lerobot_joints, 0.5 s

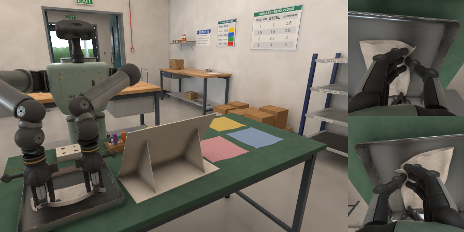R joints 102 18 -118 70 -68 18 -45, 650 -152 47, 4 1 -100, -99 -14 -4, 0, tips 0 -7 144, 23 5 145, 0 12 147, -23 5 144. L joints 101 -1 -118 63 -69 21 -18, 629 10 44, 4 1 -100, 99 13 4, 0, tips 0 6 143, 23 -4 145, 0 -11 147, -23 -4 144. Torso joints 682. Base. Camera 1372 21 537, -88 36 -30, 38 92 0
{"right_j1.pos": 102.2, "right_j2.pos": 17.6, "right_j3.pos": -118.5, "right_j4.pos": 69.7, "right_j5.pos": -68.4, "right_j6.pos": 18.0, "right_j7.pos": -45.0, "right_grip.pos": 0, "right_thumb_x.pos": 0.0, "right_thumb_y.pos": -6.6, "right_thumb_z.pos": 143.6, "right_index_x.pos": 23.0, "right_index_y.pos": 4.6, "right_index_z.pos": 144.7, "right_middle_x.pos": 0.0, "right_middle_y.pos": 11.6, "right_middle_z.pos": 147.1, "right_ring_x.pos": -23.0, "right_ring_y.pos": 4.5, "right_ring_z.pos": 144.5, "left_j1.pos": 101.3, "left_j2.pos": -0.6, "left_j3.pos": -118.4, "left_j4.pos": 62.5, "left_j5.pos": -68.6, "left_j6.pos": 20.5, "left_j7.pos": -17.9, "left_grip.pos": 0, "left_thumb_x.pos": 0.0, "left_thumb_y.pos": 6.0, "left_thumb_z.pos": 143.5, "left_index_x.pos": 23.0, "left_index_y.pos": -4.0, "left_index_z.pos": 144.9, "left_middle_x.pos": 0.0, "left_middle_y.pos": -10.9, "left_middle_z.pos": 147.5, "left_ring_x.pos": -23.0, "left_ring_y.pos": -3.7, "left_ring_z.pos": 144.5, "t1.pos": 681.7, "forward.pos": 0.0, "left.pos": 0.0, "turn_left.pos": 0.0}

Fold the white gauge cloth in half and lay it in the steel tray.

{"right_j1.pos": 104.7, "right_j2.pos": 19.9, "right_j3.pos": -117.1, "right_j4.pos": 73.2, "right_j5.pos": -68.5, "right_j6.pos": 16.1, "right_j7.pos": -44.0, "right_grip.pos": 0, "right_thumb_x.pos": 0.0, "right_thumb_y.pos": -0.9, "right_thumb_z.pos": 141.2, "right_index_x.pos": 23.0, "right_index_y.pos": 3.8, "right_index_z.pos": 144.4, "right_middle_x.pos": 0.0, "right_middle_y.pos": 3.4, "right_middle_z.pos": 144.0, "right_ring_x.pos": -23.0, "right_ring_y.pos": 4.2, "right_ring_z.pos": 144.3, "left_j1.pos": 103.8, "left_j2.pos": 0.1, "left_j3.pos": -117.1, "left_j4.pos": 65.3, "left_j5.pos": -69.5, "left_j6.pos": 18.7, "left_j7.pos": -16.3, "left_grip.pos": 0, "left_thumb_x.pos": 0.0, "left_thumb_y.pos": 0.4, "left_thumb_z.pos": 141.1, "left_index_x.pos": 23.0, "left_index_y.pos": -4.7, "left_index_z.pos": 144.9, "left_middle_x.pos": 0.0, "left_middle_y.pos": -4.0, "left_middle_z.pos": 144.4, "left_ring_x.pos": -23.0, "left_ring_y.pos": -3.4, "left_ring_z.pos": 144.3, "t1.pos": 681.7, "forward.pos": 0.0, "left.pos": 0.0, "turn_left.pos": 0.0}
